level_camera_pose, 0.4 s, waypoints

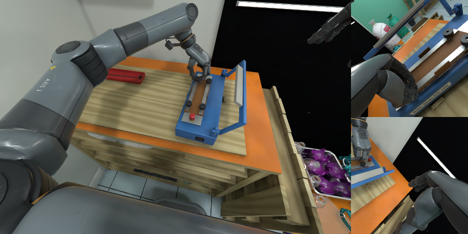R 389 159 330, 0 100 0, -6 0 100, 96, tips 17 -13 122, 29 106 123, 6 107 125, -18 107 121. L 98 370 504, 0 100 1, -92 0 39, 14, tips 20 -32 123, 25 -63 125, 6 -61 124, -14 -43 56. Base. Camera 479, 0 80 60, 100 0 0
R597540332500600500494500600096t500500500i500500500m500500500r500500500 L524592376500600501408500539014t500500500i500500500m500500500r500500500 B500500500

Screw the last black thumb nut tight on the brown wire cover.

L524592376500600500414500552000t499471487i498519493m500512494r500501501
